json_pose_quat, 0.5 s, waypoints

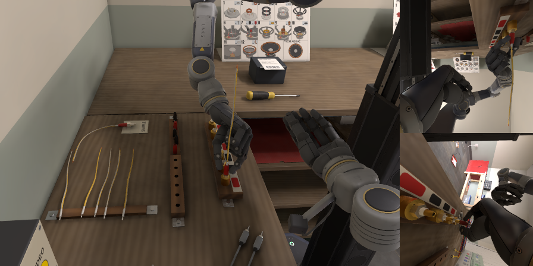R 317 49 65, 36 71 -61, -89 45 0, 7, tips 15 31 124, 15 61 126, 6 45 63, -10 43 56, -22 42 51. L 207 79 196, 34 -82 46, 48 57 66, 0, tips 15 -41 123, 22 -51 126, 4 -50 125, -12 -51 122, -27 -53 109. Base. Camera 466 543 493, -14 -82 -56, -99 15 3
{"right": {"position": [0.317, 0.049, 0.065], "rotation": [0.376, -0.472, 0.763, 0.230], "gripper": 0.007, "thumb": [0.015, 0.031, 0.124], "index": [0.015, 0.061, 0.126], "middle": [0.006, 0.045, 0.063], "ring": [-0.010, 0.043, 0.056], "little": [-0.022, 0.042, 0.051]}, "left": {"position": [0.207, 0.079, 0.196], "rotation": [0.843, 0.440, 0.274, -0.143], "gripper": 0.000, "thumb": [0.015, -0.041, 0.123], "index": [0.022, -0.051, 0.126], "middle": [0.004, -0.050, 0.125], "ring": [-0.012, -0.051, 0.122], "little": [-0.027, -0.053, 0.109]}, "base": [0.000, 0.000, 0.000]}

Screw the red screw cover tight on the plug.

{"right": {"position": [0.321, 0.049, 0.065], "rotation": [0.221, -0.779, 0.451, 0.377], "index": [0.014, 0.064, 0.126], "middle": [0.007, 0.042, 0.071], "ring": [-0.010, 0.041, 0.062], "little": [-0.021, 0.040, 0.057]}, "left": {"rotation": [0.844, 0.440, 0.272, -0.143], "thumb": [0.016, -0.044, 0.123], "index": [0.021, -0.048, 0.125], "middle": [0.004, -0.049, 0.124]}}
